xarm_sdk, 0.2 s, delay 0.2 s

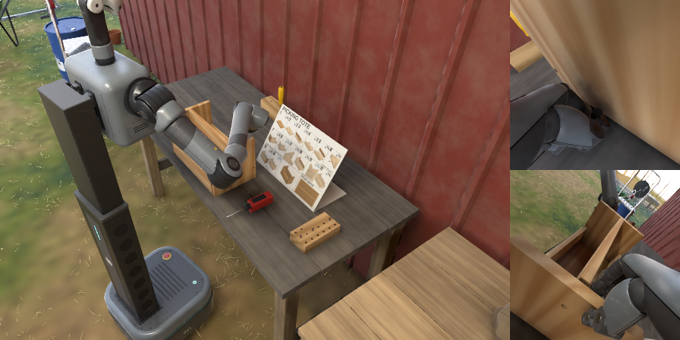R 441 -174 985, -4 1 -100, 12 99 1, 13, tips 17 30 123, 25 59 125, 6 59 124, -14 58 121. L 474 237 777, -14 -20 -97, -81 58 0, 0, tips 37 -64 102, 25 -43 65, 6 -41 65, -13 -38 59. Base. Camera -481 -1199 2048, 53 54 -66, 70 -71 -1
right.set_servo_cartesian([441.2, -174.3, 985.4, 179.7, -2.5, 173.3])
right.set_gripper_position(113)
right.move_thumb(16.8, 29.6, 123.5)
right.move_index(24.6, 59.1, 124.9)
right.move_middle(5.6, 58.6, 124.2)
right.move_ring(-13.6, 58.0, 120.7)
left.set_servo_cartesian([473.9, 236.6, 777.1, -179.9, -14.0, -125.7])
left.set_gripper_position(0)
left.move_thumb(37.5, -63.8, 102.2)
left.move_index(24.8, -42.7, 64.7)
left.move_middle(5.6, -40.6, 64.6)
left.move_ring(-13.0, -37.8, 59.3)
base.move(0.0, 0.0, 0.0)

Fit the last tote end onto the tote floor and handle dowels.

right.set_servo_cartesian([440.9, -174.7, 985.7, 179.6, -2.7, 173.3])
right.set_gripper_position(178)
right.move_thumb(16.8, 25.3, 123.1)
right.move_index(25.2, 64.6, 124.5)
right.move_middle(5.6, 63.9, 123.8)
right.move_ring(-14.2, 63.4, 120.7)
left.set_servo_cartesian([474.1, 236.7, 777.1, -180.0, -13.9, -125.7])
left.set_gripper_position(5)
left.move_thumb(37.5, -64.4, 101.2)
left.move_index(24.8, -42.0, 64.4)
left.move_middle(5.6, -40.8, 64.2)
left.move_ring(-12.8, -37.9, 59.3)
